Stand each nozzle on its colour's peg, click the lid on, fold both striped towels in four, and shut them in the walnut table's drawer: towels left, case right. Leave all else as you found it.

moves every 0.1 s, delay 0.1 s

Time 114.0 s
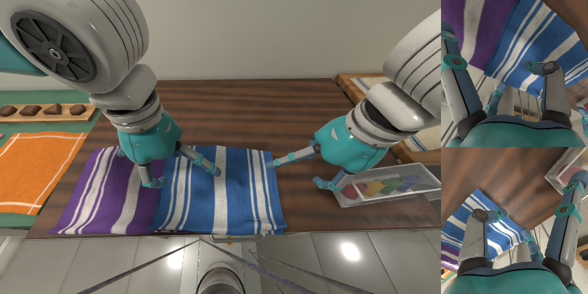C556 R548568286500600509502509400037t500474623i593500611m500526623r408500612e612486286 L474564286500600499522501598044t500529623i596500608m500471623r404500608e401502284 E499556

R503498503 L501497503501501500500
hold
hold
hold
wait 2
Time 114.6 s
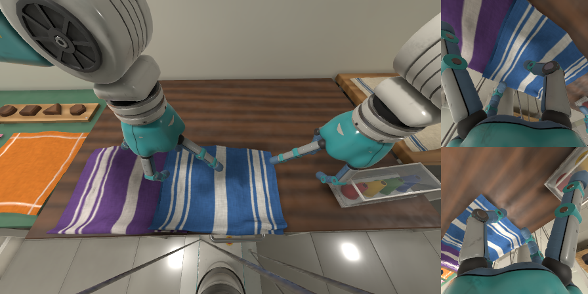C556 R549567287500599511502511401037t500474623i593500611m500526623r408500612e614484286 L474564287500600500524500597044t500529623i596500608m500471623r404500608e402501285 E499556

hold
L500499498
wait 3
B500500498
B498500491
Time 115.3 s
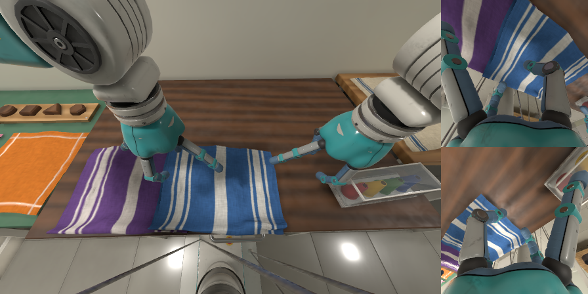C556 R549567287500599510502510401037t500474623i593500611m500526623r408500612e614485286 L474564287500600500523500597044t500529623i596500608m500471623r404500608e402501285 E499556

B496500481
R500498497 B494500470
L501498498 B492499461
R501499498 B490498452
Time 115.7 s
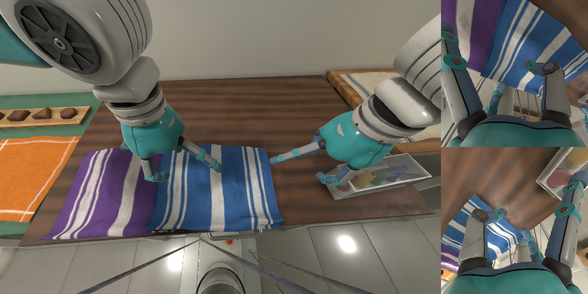C556 R549567287500599510502510401037t500474623i593500611m500526623r408500612e613485288 L474564287500600500524500597044t500529623i596500608m500471623r404500608e402501284 E499556

B488497443
L500499501 B487496433
B486495424
B485493416
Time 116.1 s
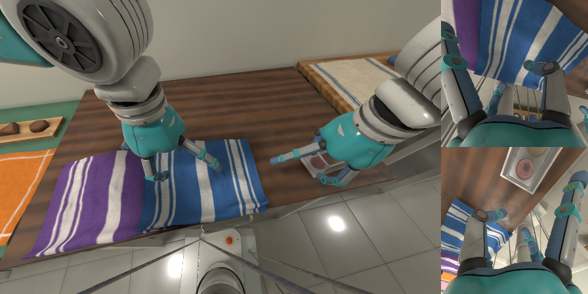C556 R549567287500599511502511401037t500474623i593500611m500526623r408500612e613485289 L474564287500600500524500597044t500529623i596500608m500471623r404500608e401501284 E499556

B484492408
R501499500 L501499500501501500500 B483490401
R501499499500501500500 B483488396
B484487392
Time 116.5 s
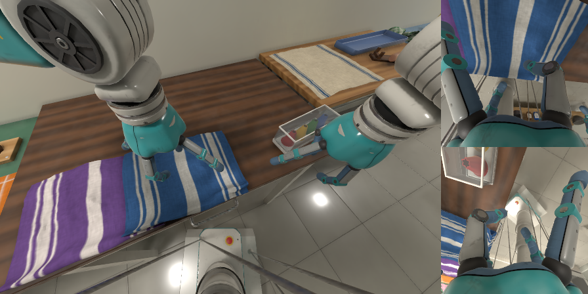C556 R550567287500599510502510401037t500474623i593500611m500526623r408500612e613485290 L475564287500600501524499597044t500529623i596500608m500471623r404500608e401501284 E499556

B485485391
B487483393
B488482396
B489480402
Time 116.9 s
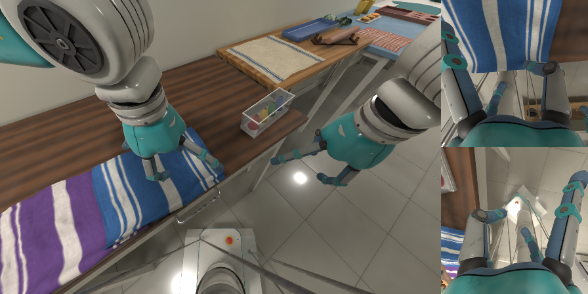C556 R550567287500599511501511401037t500474623i593500611m500526623r408500612e613485289 L475564287500600501524499597044t500529623i596500608m500471623r404500608e401501283 E499556

B489478408
R500499500 B490476416
B491474424
B493473435
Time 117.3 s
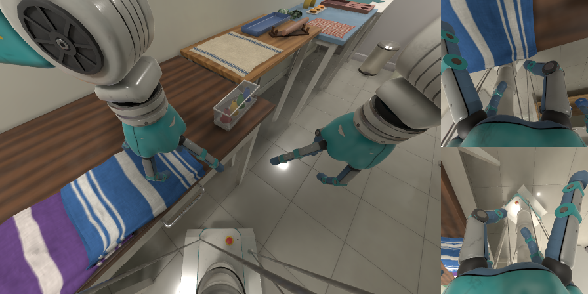C556 R550567287500599511501511401037t500474623i593500611m500526623r408500612e613485288 L475564287500600501524499597044t500529623i596500608m500471623r404500608e402501284 E499556

R500499501 L500499500 B494471448
B496470463
R499499500500499500500 B498469476
R500499500 L500499499500499500500 B499468493
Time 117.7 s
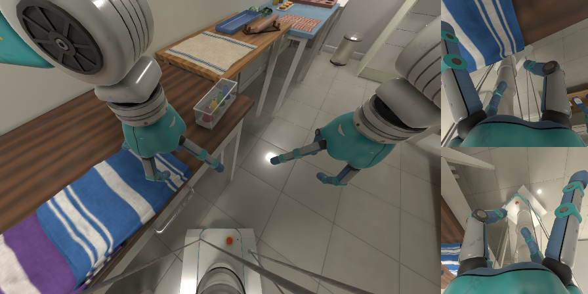C556 R550567287500599511501511401037t500474623i593500611m500526623r408500612e614485287 L475564287500600501524499597044t500529623i596500608m500471623r404500608e402501284 E499556

R499499501 L499499500 B497467511
B495467522
B492468521
B490470521
